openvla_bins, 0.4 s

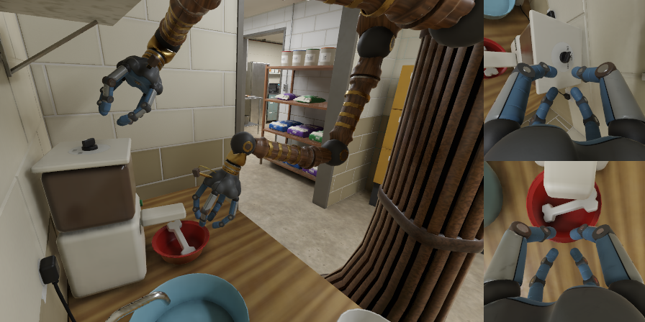R -117 197 777, -43 90 10, 23 0 97, 48, tips 0 -36 178, 30 -1 178, 0 32 178, -32 0 177. L -343 -128 618, -42 86 -29, -9 -35 -93, 47, tips 0 33 179, 33 0 179, 0 -33 178, -33 0 178. Camera 557, 3 -94 -35

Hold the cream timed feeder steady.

123 87 105 119 133 145 131 128 110 129 146 129 128 128 140 130 116 128 130 128 128 128 128 128 128 61 128 128 128 128 128 128 128 128 128 128 128 128
